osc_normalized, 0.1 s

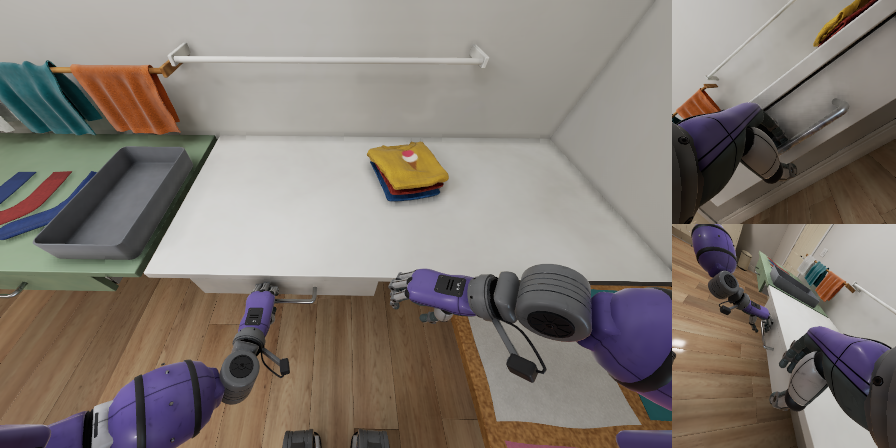R 303 -145 884, 7 11 -99, 49 86 13, 40, tips 15 19 124, 21 74 125, 4 74 125, -12 75 122. L 387 170 704, 49 1 -87, -87 0 -49, 28, tips 15 -26 124, 21 -68 126, 4 -68 125, -13 -69 121. Base. Head 0 52. Camera 141 0 1356, 62 0 -78, 0 -100 0

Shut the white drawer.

[0.000, 0.000, 0.000, 0.000, 0.000, 0.000, 0.16, 0.000, 0.000, 0.000, 0.000, 0.000, 0.000, 0.000, 0.000, 0.000, 0.000, 0.000, 0.000, -0.025, 0.002, 0.033, 0.000, 0.000, 0.000, 0.43, 0.000, 0.000, 0.000, 0.000, 0.000, 0.000, 0.000, 0.000, 0.000, 0.000, 0.000, 0.000, 0.000, 0.000, 0.000, 0.000, 0.000]
